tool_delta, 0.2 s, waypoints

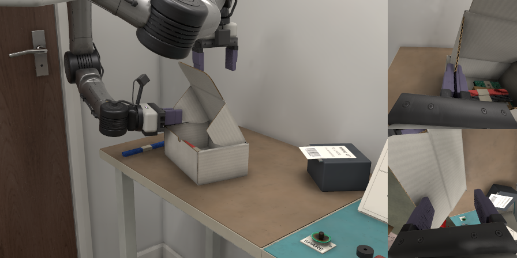R 52 218 1110, 0 100 0, 91 0 42, 76. L -46 370 1187, 92 7 39, 39 2 -92, 2. Base. Camera 480, 0 32 95, 100 0 0

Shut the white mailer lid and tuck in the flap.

R500477520500500500500 L500500500500500499498 B500500500
